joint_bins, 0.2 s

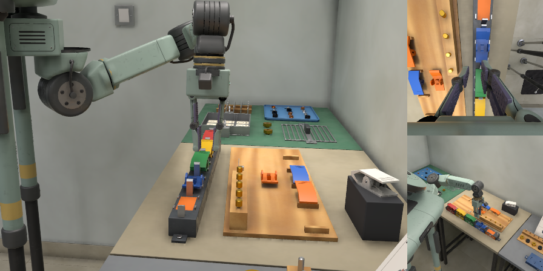R joints -19 108 73 116 65 92 9, 513 -294 113, -4 -8 -100, -94 35 1, 25. Torso joints 579. Base. Camera 287 -1147 350, 24 94 -25, 97 -25 1

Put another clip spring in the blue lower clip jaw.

103 115 122 129 131 128 150 29 128 128 128 128
